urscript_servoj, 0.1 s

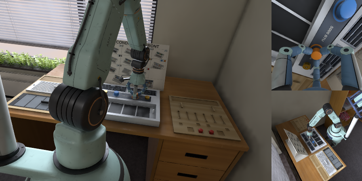R joints 17 20 119 7 32 -23, 372 -117 51, -2 2 -100, 100 1 -2, 23, tips 0 -21 132, 17 8 131, -17 9 131. Torso joints 193. Base. Camera -364 -177 562, 84 7 -54, 13 -99 7
servoj([0.2920, 0.3576, 2.0748, 0.1209, 0.5565, -0.3964])
rq_move(213)
set_thumb([0.000, -0.021, 0.132])
set_index([0.017, 0.008, 0.131])
set_middle([-0.017, 0.009, 0.131])
set_torso([0.193])
set_base([0.000, 0.000, 0.0000])

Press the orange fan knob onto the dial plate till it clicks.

servoj([0.2916, 0.3684, 2.0761, 0.1237, 0.5443, -0.3991])
rq_move(239)
set_thumb([0.000, -0.017, 0.130])
set_index([0.012, 0.005, 0.128])
set_middle([-0.011, 0.006, 0.128])
